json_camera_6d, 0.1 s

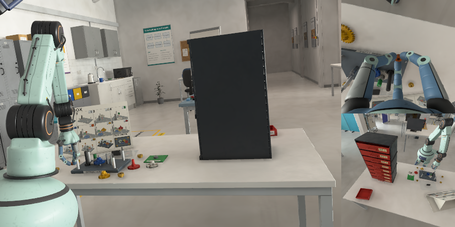R -452 223 1455, 12 98 16, -82 0 57, 10, tips 0 -12 145, 12 7 146, -12 6 145. Base. Camera 472, -12 -98 -16
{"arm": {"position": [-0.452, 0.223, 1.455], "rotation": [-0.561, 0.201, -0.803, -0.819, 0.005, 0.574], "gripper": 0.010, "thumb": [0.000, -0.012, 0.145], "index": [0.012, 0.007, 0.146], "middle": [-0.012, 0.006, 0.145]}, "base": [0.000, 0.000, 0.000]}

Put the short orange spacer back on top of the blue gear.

{"arm": {"position": [-0.427, 0.192, 1.472], "rotation": [-0.650, 0.200, -0.733, -0.750, -0.018, 0.661], "gripper": 0.000, "thumb": [0.000, -0.004, 0.141], "index": [-0.001, 0.000, 0.139], "middle": [-0.001, 0.000, 0.139]}, "base": [0.000, 0.000, 0.000]}
